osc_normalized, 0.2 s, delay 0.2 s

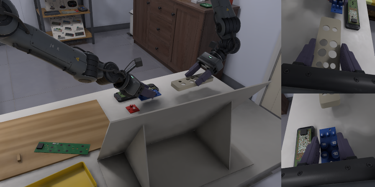R 328 0 809, 32 75 -57, 92 -40 0, 41. L 427 181 824, -33 -75 -57, -92 40 0, 55. Base. Camera 763 -655 1316, -49 68 -55, 80 60 3

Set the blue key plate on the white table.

[0.013, -0.006, -0.074, 0.000, 0.000, 0.000, 0.21, 0.000, 0.000, 0.000, 0.000, 0.000, 0.000, 0.03, 0.000, 0.000, 0.000]
